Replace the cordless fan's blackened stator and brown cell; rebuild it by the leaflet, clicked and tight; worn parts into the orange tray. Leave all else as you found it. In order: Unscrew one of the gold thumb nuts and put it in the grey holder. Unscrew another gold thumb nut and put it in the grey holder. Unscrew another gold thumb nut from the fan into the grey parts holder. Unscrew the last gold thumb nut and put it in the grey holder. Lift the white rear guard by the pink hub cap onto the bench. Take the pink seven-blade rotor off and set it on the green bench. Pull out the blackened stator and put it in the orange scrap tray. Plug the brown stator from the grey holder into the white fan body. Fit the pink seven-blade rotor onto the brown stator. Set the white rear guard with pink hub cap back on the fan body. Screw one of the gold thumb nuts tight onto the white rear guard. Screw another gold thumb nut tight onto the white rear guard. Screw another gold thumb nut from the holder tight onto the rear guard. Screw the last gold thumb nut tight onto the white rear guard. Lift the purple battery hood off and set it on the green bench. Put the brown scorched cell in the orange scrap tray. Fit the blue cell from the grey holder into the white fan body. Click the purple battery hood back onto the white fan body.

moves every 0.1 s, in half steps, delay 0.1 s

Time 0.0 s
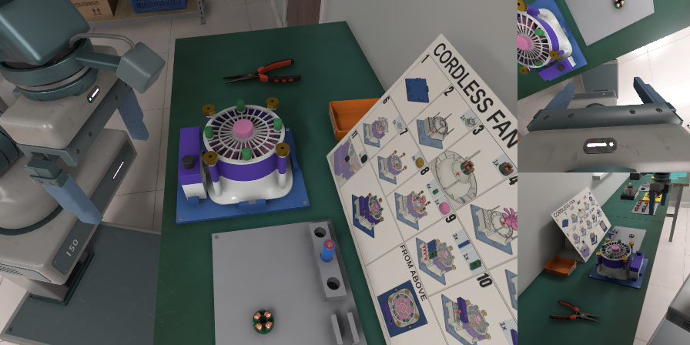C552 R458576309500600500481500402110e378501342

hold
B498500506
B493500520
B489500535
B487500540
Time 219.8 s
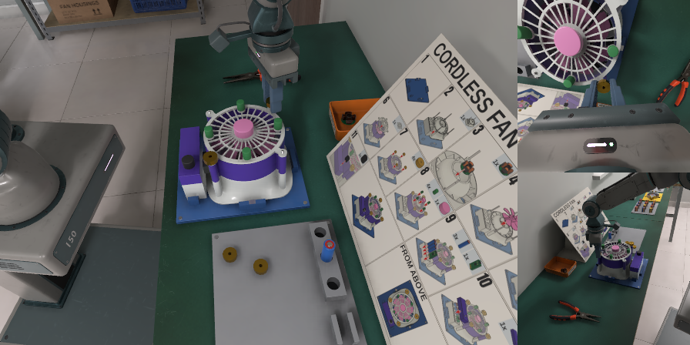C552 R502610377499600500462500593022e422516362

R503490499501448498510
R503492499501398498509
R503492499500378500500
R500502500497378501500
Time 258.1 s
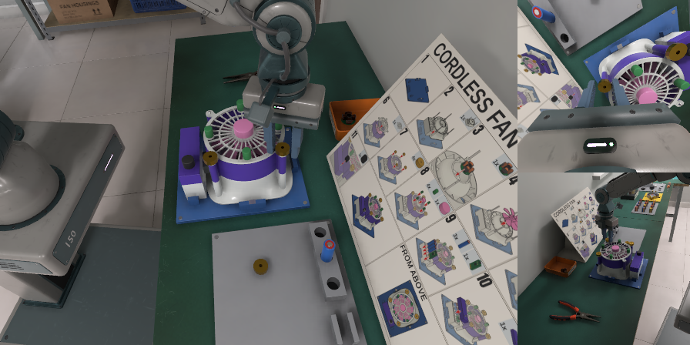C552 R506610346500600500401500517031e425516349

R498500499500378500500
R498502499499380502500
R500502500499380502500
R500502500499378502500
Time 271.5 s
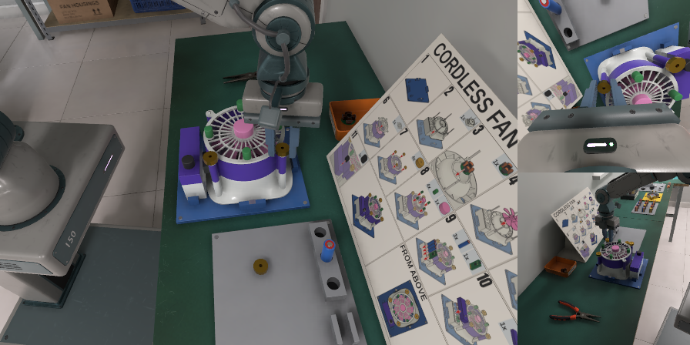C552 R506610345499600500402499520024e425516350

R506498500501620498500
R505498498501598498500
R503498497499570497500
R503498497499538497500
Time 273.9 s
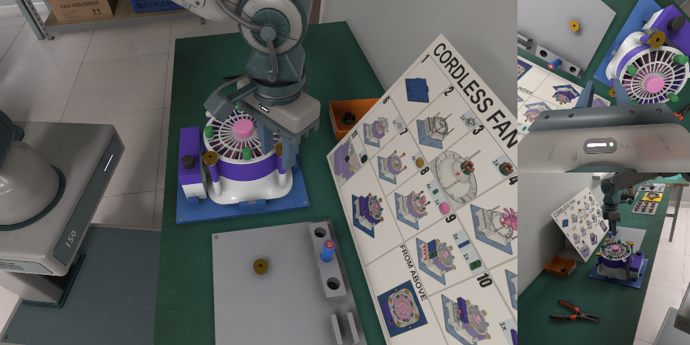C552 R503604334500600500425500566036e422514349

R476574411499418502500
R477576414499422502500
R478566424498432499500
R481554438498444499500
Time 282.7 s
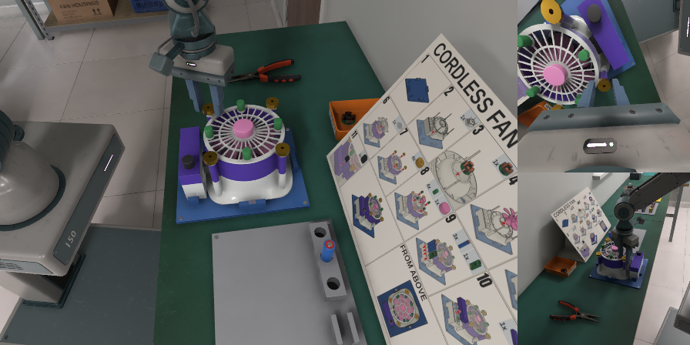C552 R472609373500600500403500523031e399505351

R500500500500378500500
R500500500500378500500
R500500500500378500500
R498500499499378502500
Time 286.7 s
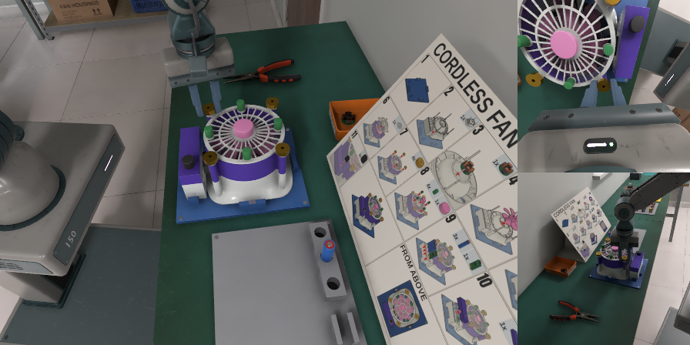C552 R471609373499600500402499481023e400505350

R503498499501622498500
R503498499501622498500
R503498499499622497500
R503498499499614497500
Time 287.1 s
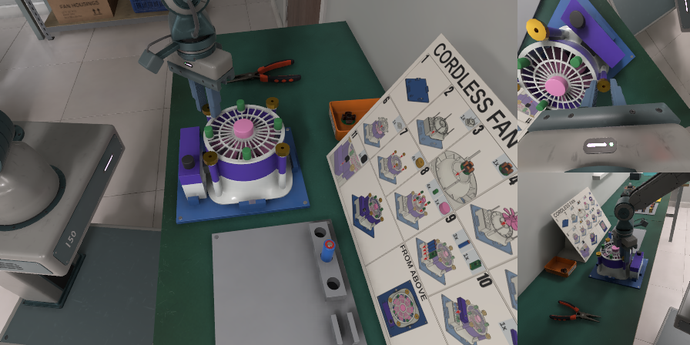C552 R471609373499600500424499565023e399505351

R502498501499572497500
R500498500500528500500
hold
hold
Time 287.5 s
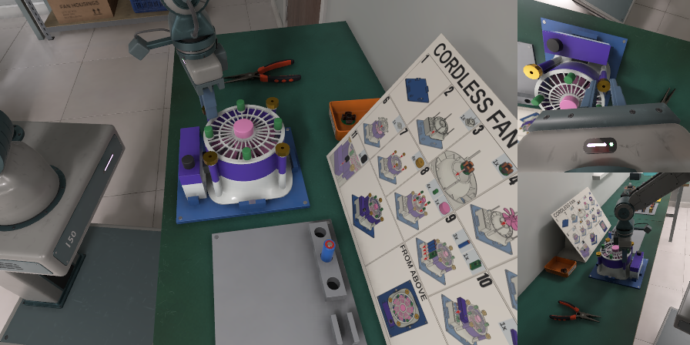C552 R471609373500600500459500591023e399505352

hold
hold
R501496498
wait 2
R501496498500450500510
R500496500500400500508
R500496500500380500500
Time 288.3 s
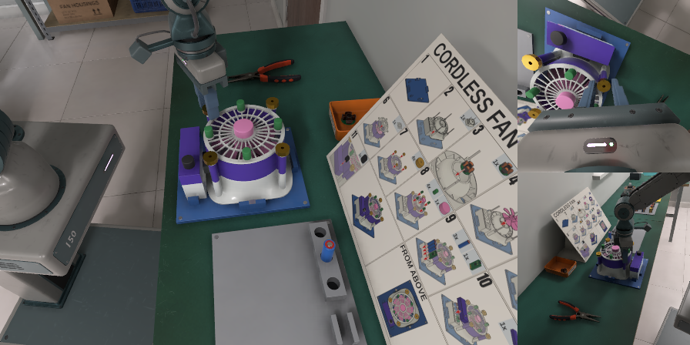C552 R472609373500600500438500579033e399505352

R500500500500378500500
R501500498500378500500
R500500500500378500500
R499500502500378500500
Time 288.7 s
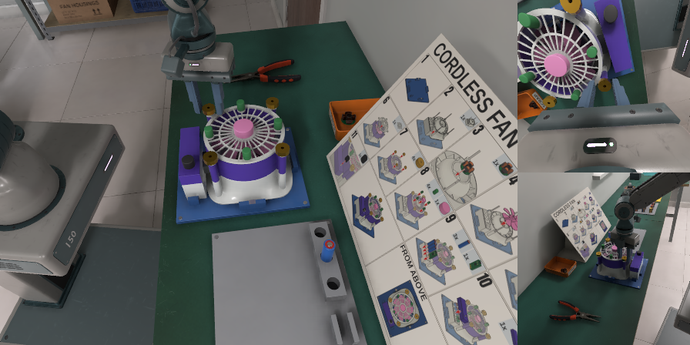C552 R472609373500600500400500502031e399505350

R500502500500378500500
R501502498499378502500
R500500500497378501500
R500500500500378500500
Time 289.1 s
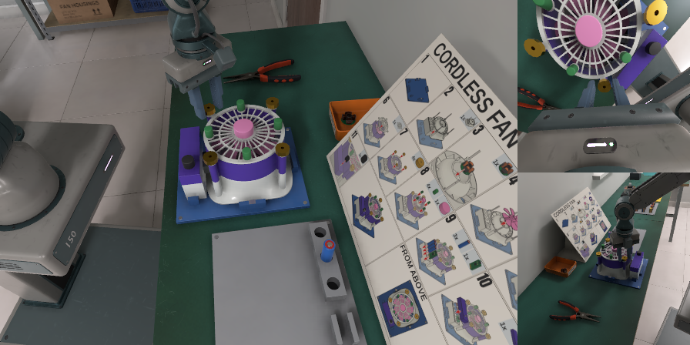C552 R472609373500600500436500423031e400505349

R498500499500378500500
R498500499500378500500
R500500500499378502500
R500500500499378502500
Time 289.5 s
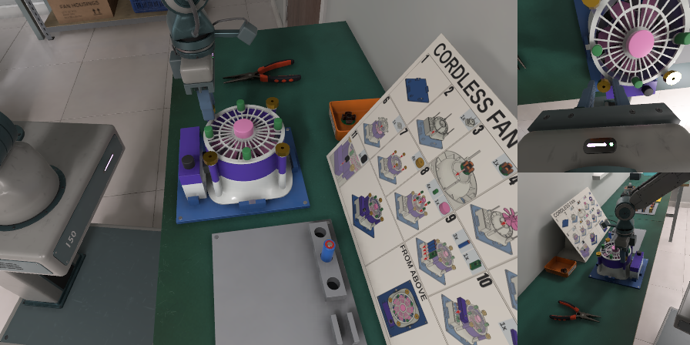C552 R472609373500600500520500402031e400505348

R500500500500378500500e505502485
R500498500500378500500
R501500498500380500500
R500500500500378500500
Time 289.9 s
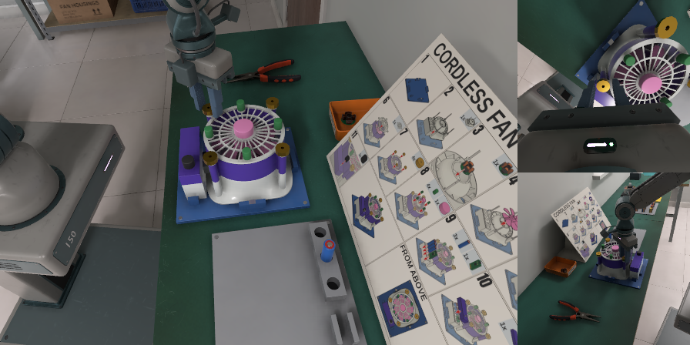C552 R472609373500600500589500454031e401505345

R500500500500378500500
R500500500499378502500
R500500500499378502500
R500500500500378500500
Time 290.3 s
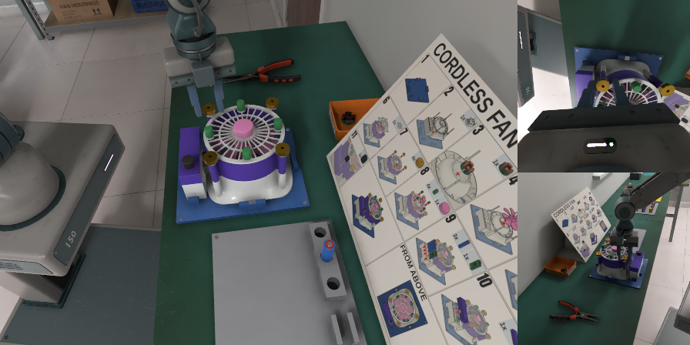C552 R472609373499600500591501541031e401505344

R500500500500386500500
R500500500500428500500
R500500500500482500469
R500500500500546500500
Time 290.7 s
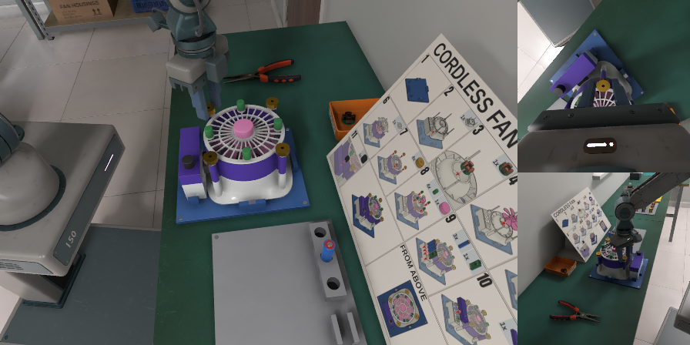C552 R472609373500600500548500588031e402506342

R500500500501594498500
R500500500501618498500
R502500501501624498500
R502500501500622500500
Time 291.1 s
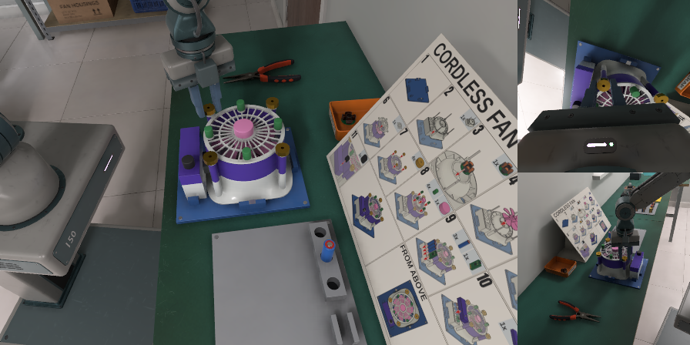C552 R471609373500600500592500538023e401505343

R502500501501622498500
R502500501501622498500
R504500501501622498500
R504500501501622498500
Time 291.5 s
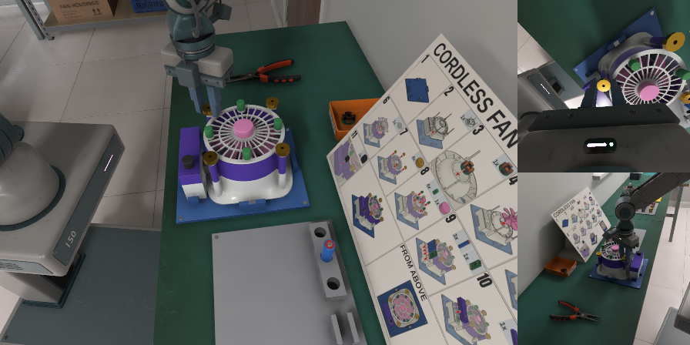C552 R471609373499600500588501452023e401505345

R504498501499622497500
R504498501499622497500
R504498501499622497500
R504498499499622497500
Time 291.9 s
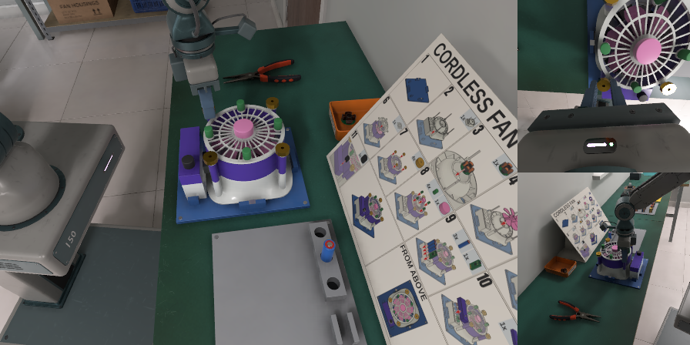C552 R471609373499600500518500402023e400505347

R504498499499622497500
R504498499499622497500
R504498499499622497500
R504498499499622497500
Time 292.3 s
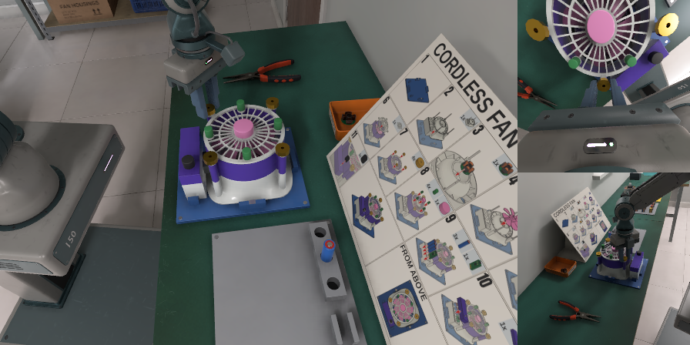C552 R471609373499600500435500424023e400505349

R504498499499622497500
R503498499499622497500
R503498499501622498500
R503498499501622498500
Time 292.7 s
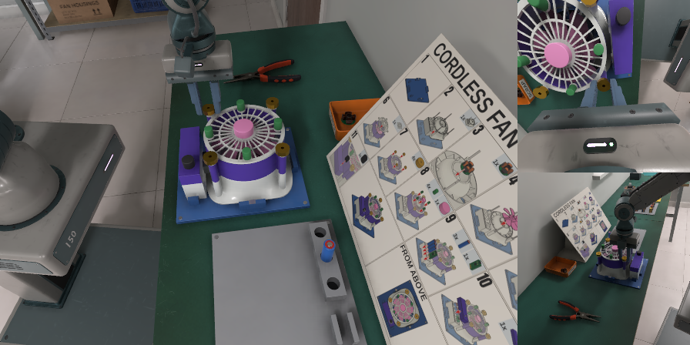C552 R471609373499600500400499504023e399505350

R503498499501622498500
R503498499499622497500
R501498498499614497500
R501498498501572498500
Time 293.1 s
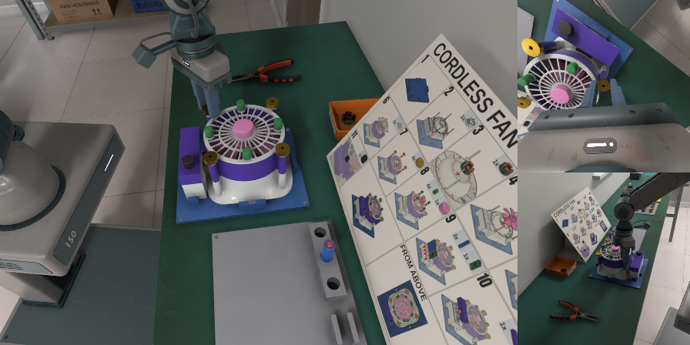C552 R472609373499600500440500580023e399505352

R501498498500528500500
hold
hold
R501498498500450500510
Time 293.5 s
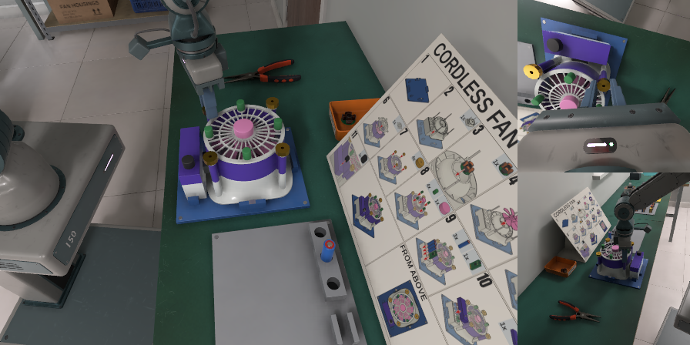C552 R472609373500600500459500591023e399505352

R501498498500400500508
R500498500500378500500
R499500502498378499500
R500500500498378499500
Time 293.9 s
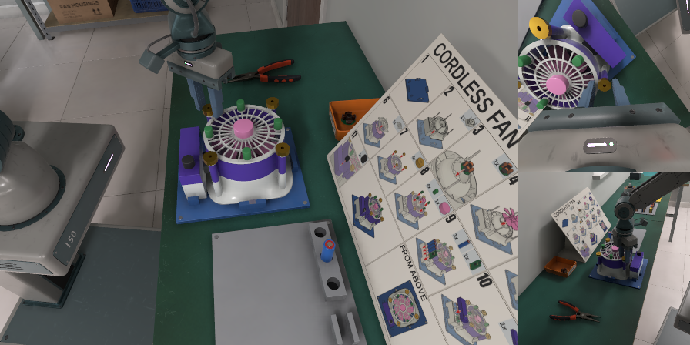C552 R472609373500600500410500545031e399505351

R498500499499378502500
R500500500499378502500
R500500500500378500500
R500500500500378500500
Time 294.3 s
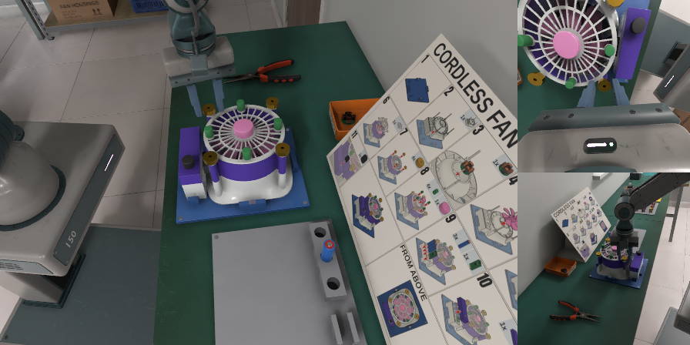C552 R472609373500600500409500458031e399505350

R501500498499378502500
R501502498499378502500
R500502500499378502500
R498500499500378500500
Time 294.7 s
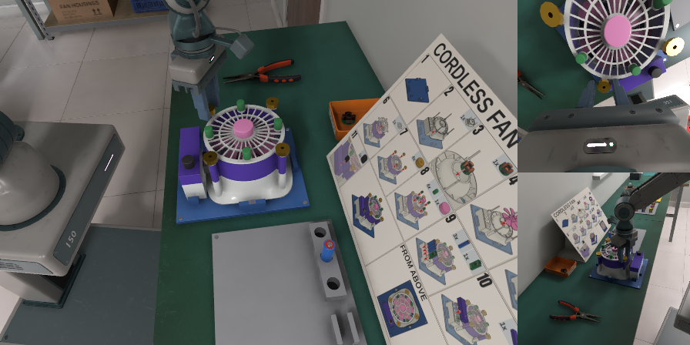C552 R472609373500600500476500403031e400505349

R500500500500378500500e503500486
R500500500500378500500
R500500500499378502500
R499500502499378502500
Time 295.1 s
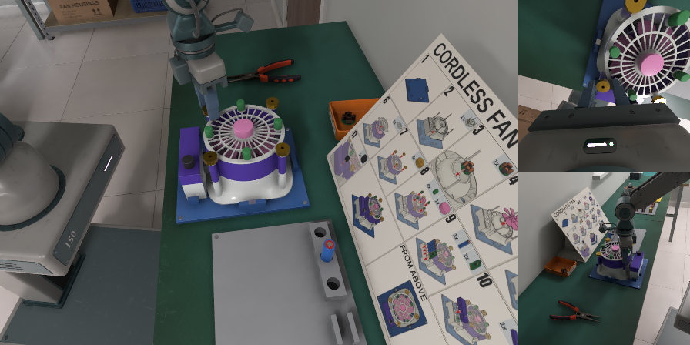C552 R472609373500600500561500421031e400505347

R500500500500378500500
R501500498500378500500
R499500497500380500500
R500500500500380500500
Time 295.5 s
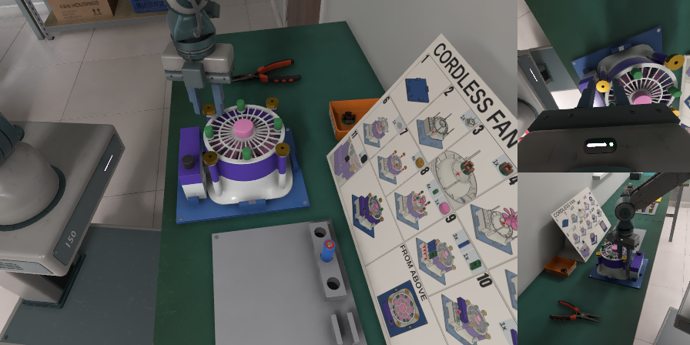C552 R472609373500600500600500498031e401505345

R500500500499378502500
R500500500499378502500
R500500500500380500500
R500500500500392500500
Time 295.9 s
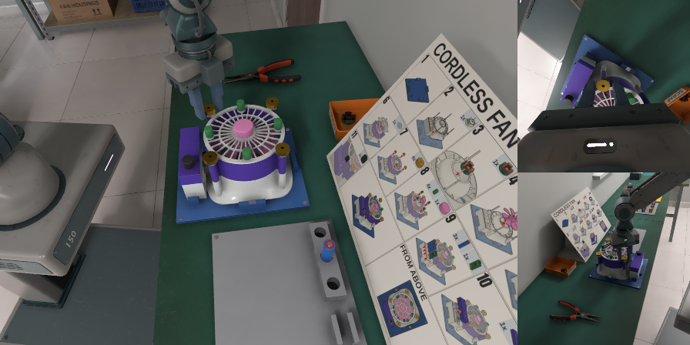C552 R472609373499600500565500576031e402505343

R500500500500410500500e506502483
R500500500500446500500
R501500498500488500468
R500500500500546500500
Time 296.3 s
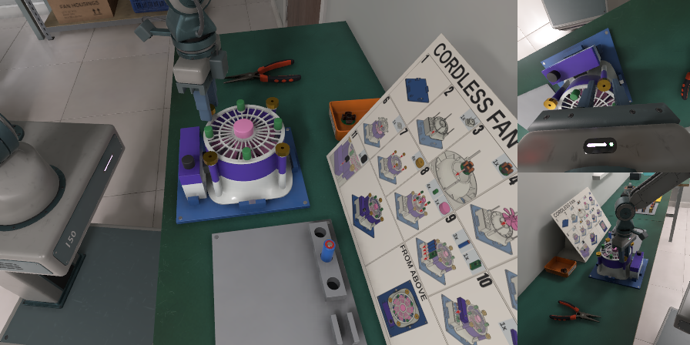C552 R472609373500600500517500598031e403506340

R500500500500594500500
R500500500501618498500
R500500500501622498500
R500500500501622498500
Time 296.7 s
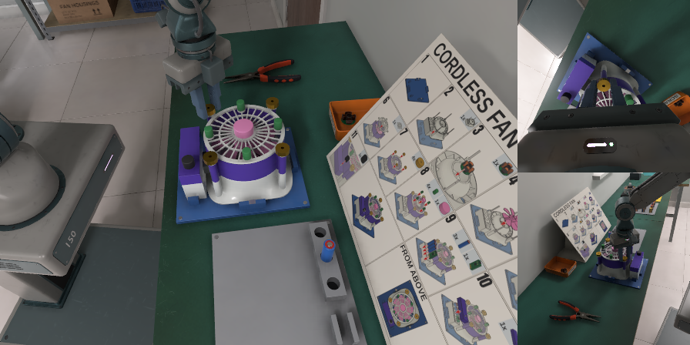C552 R472609373500600500575500566024e402505342

R501498503501622498500
R501498503501622498500
R501498503501622498500
R504498501501622498500
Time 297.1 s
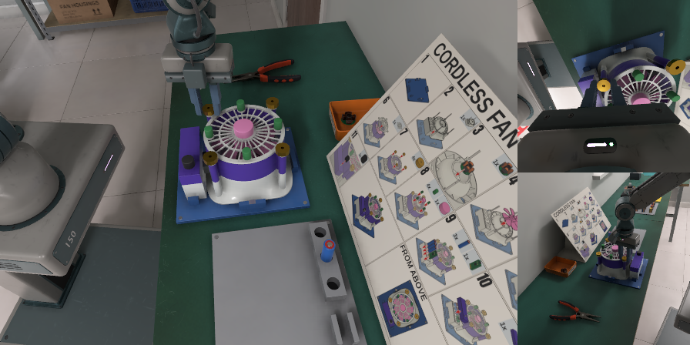C552 R471609373499600500599501483023e401505344

R504498501499622497500
R504498501499622497500
R504498501499622497500
R504498501499622497500
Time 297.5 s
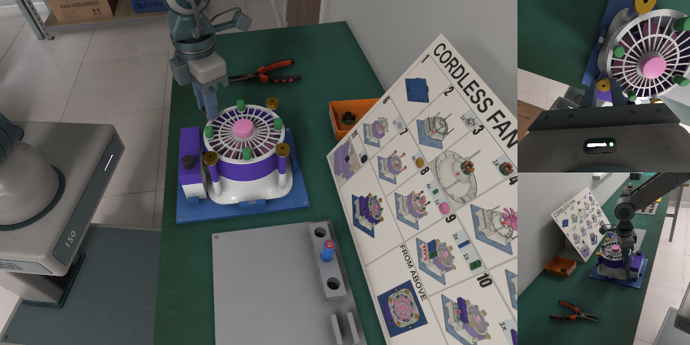C552 R471609373499600500549501413023e401505346

R504498499499622497500
R504498499499622497500
R504498499499622497500
R504498499499622497500
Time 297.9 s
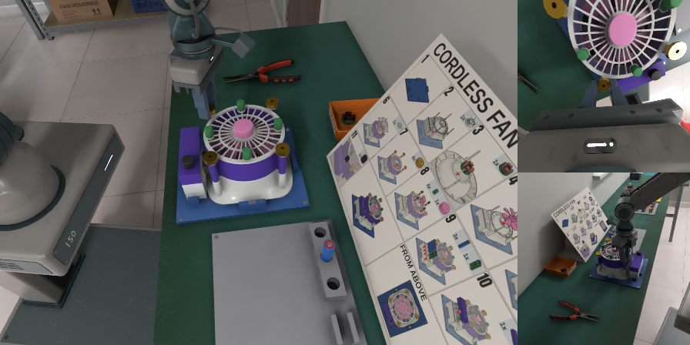C552 R471609373499600501462500407023e400505348

R504498499499622497500
R504498499499622497500
R505498498499622497500
R503498497498622499500
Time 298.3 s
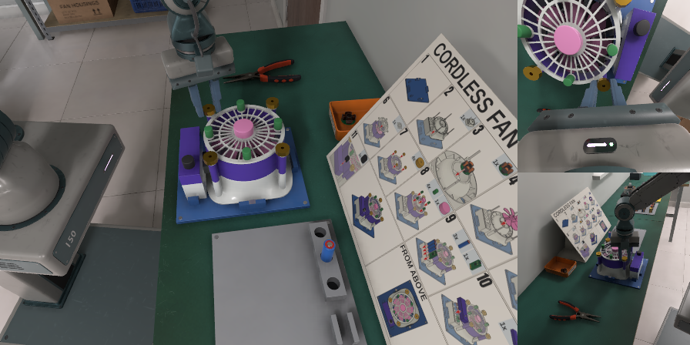C552 R471609373499600500404500471023e400505350

R503498497498622499500
R503498499498622499500
R501498498499620497500
R501498498501610498500
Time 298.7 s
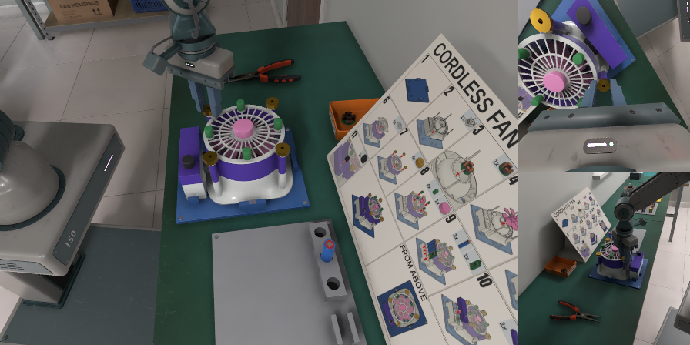C552 R471609373499600500417499556023e399505351

R501498498501592498500
R501496498500554500500
hold
hold
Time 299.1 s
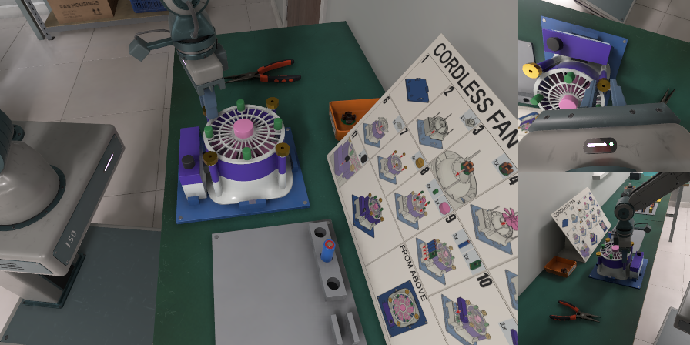C552 R472609373500600500458500591023e399505352

hold
R501498498498452499510
R501498498498402499507
R500498500499380502500
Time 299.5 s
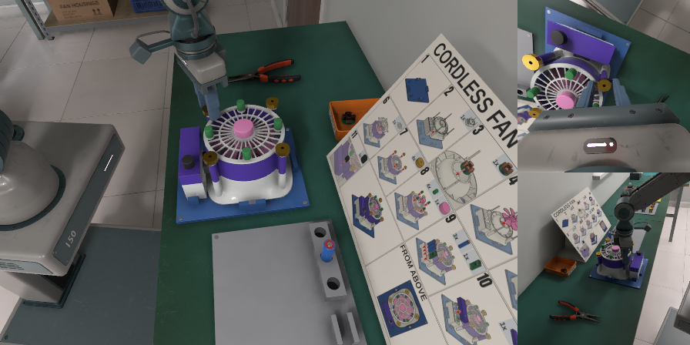C552 R472609373500600500439500579031e399505352

R500500500499378502500
R498500499500378500500
R498500499500378500500
R500500500499378502500
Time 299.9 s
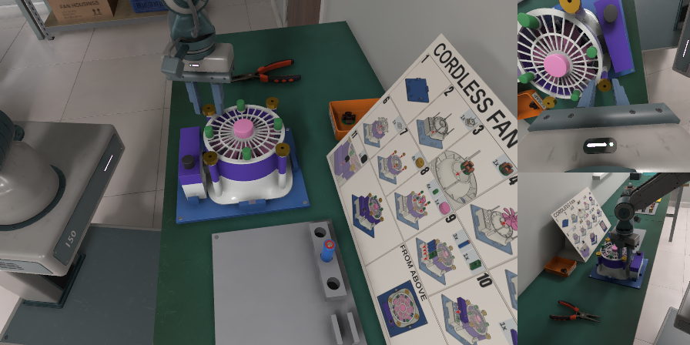C552 R472609373500600500400500502030e399505351

R500502500499378502500
R500500500499378502500
R500500500500378500500
R500500500500378500500
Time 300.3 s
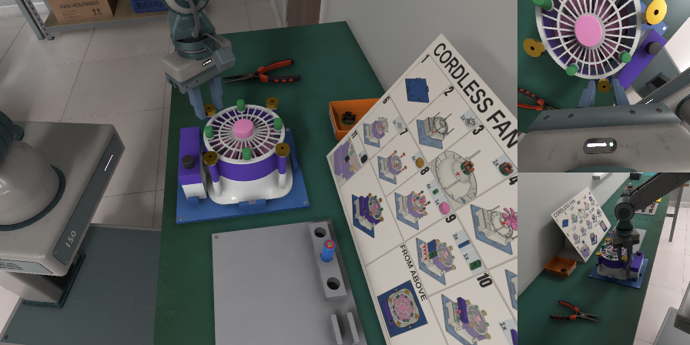C552 R472609373500600500436500423030e400505349

R500500500499378502500
R500500500499378502500
R500500500499378502500
R498500499500378500500
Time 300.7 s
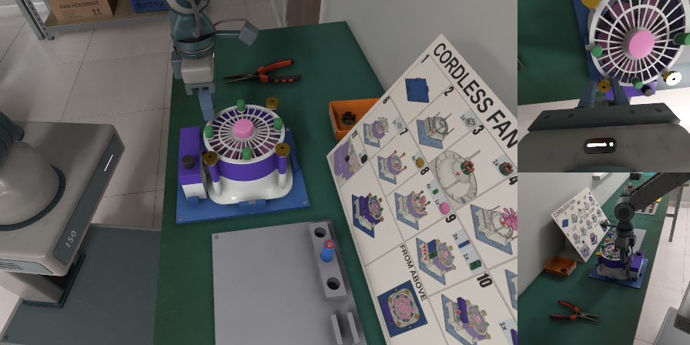C552 R472609373500600500520500402030e400505348

R500500500500378500500
R500500500500378500500e505502485
R500500500499378502500
R499500497499378502500
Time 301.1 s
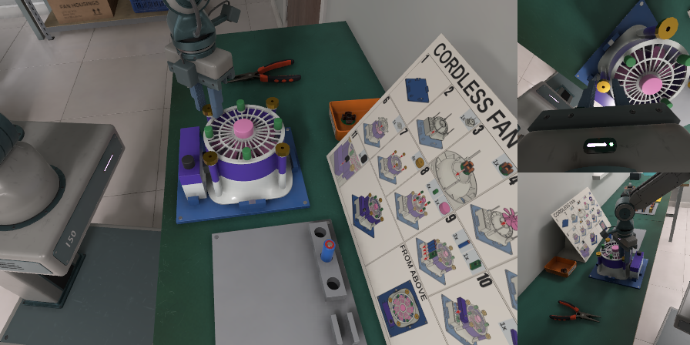C552 R472609373500600500589500454030e401505346

R500500500500378500500
R500500500500378500500
R500500500499378502500
R500500500499378502500
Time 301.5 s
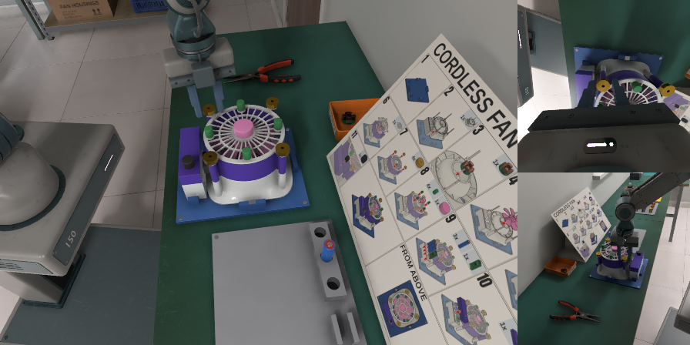C552 R472609373500600500591500541030e401505344

R500500500500382500500
R500500500500392500500
R500500500500410500500
R501500498500446500500
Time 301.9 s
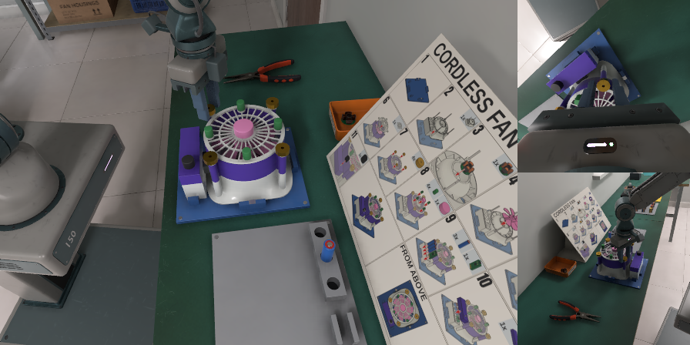C552 R472609373500600500532500595030e402506341

R500500500500488500469
R500500500500546500500
R500500500500596500500
R500500500500618500500
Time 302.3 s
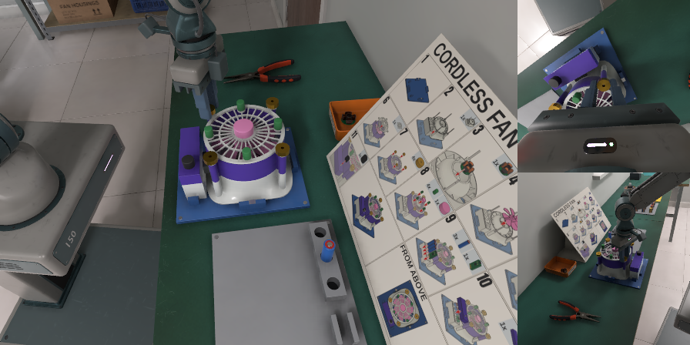C552 R472609373500600500539500592023e402506341

R500500500501622498500
R499500502501622498500
R501500503501622498500
R501500503501622498500
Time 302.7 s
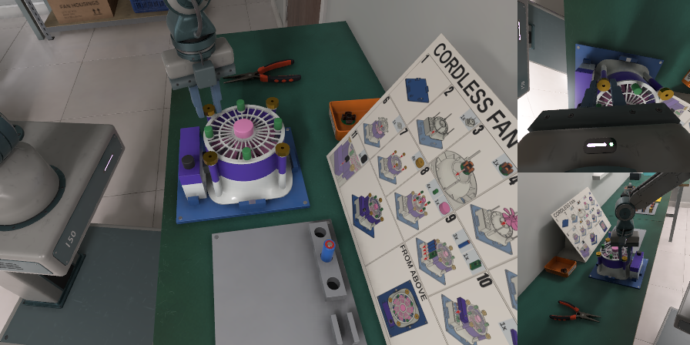C552 R471609373499600500596501527023e402505344

R501500503501622498500
R503500503501622498500
R504498501499622497500
R504498501499622497500
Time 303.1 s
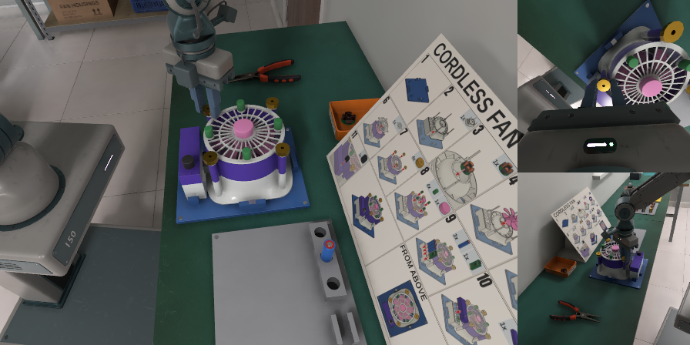C552 R471609373499600500582501442023e401505346

R504498501499622496500
R504498501499622496500
R506498502499622497500
R504498499501622498500
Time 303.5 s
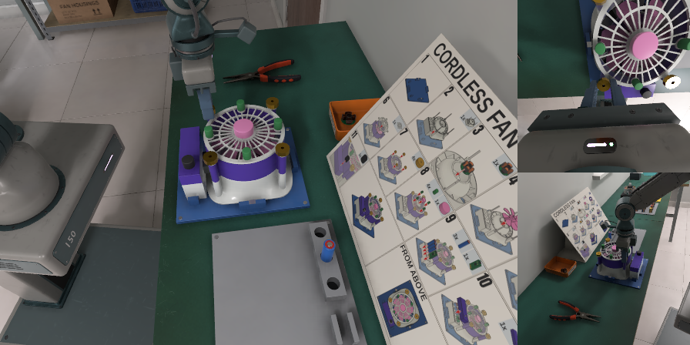C552 R471609373499600500506500400023e400505348

R504498499501622498500
R504498499499622497500
R504498499499622497500
R504498499499622497500
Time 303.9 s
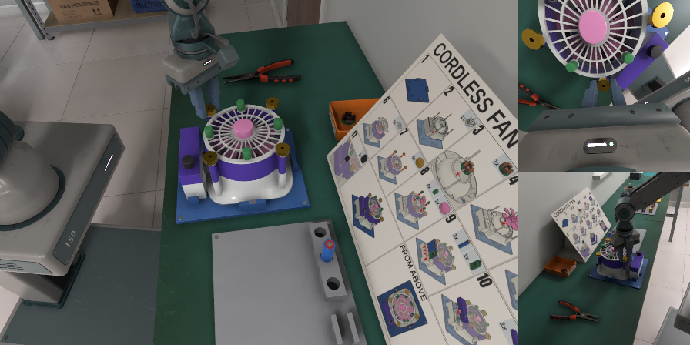C552 R471609373499600500426499433023e400505349

R505498498501622498500
R503498497501624498500
R503498497499624497500
R503498499499624497500
